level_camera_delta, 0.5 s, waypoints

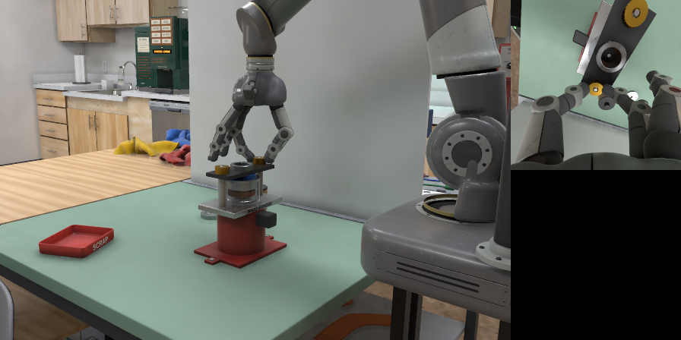R 11 210 1110, 0 100 0, -95 0 30, 20, tips 0 -23 175, 30 95 176, 0 20 177, -30 95 176. Camera 415, 0 22 98, 100 -1 0

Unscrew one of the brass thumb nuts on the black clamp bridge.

R500499500500430500507t500496500i500500500m500504501r500500500
